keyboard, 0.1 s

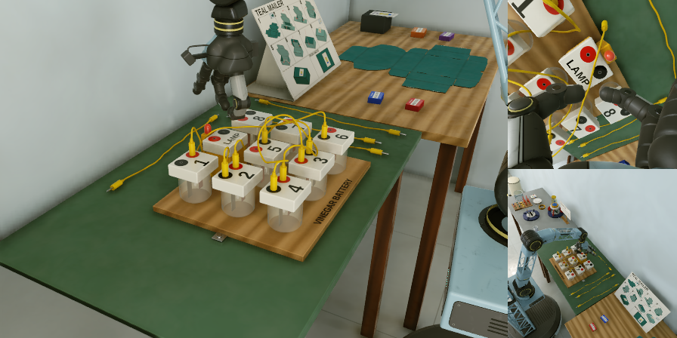R -55 442 1031, -2 100 4, -43 -5 90, 20, tips 0 -23 158, 30 121 160, 0 20 160, -30 125 156. Base. Camera 598, 0 50 87, 100 0 0

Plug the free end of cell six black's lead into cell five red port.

> d1 f9 s1
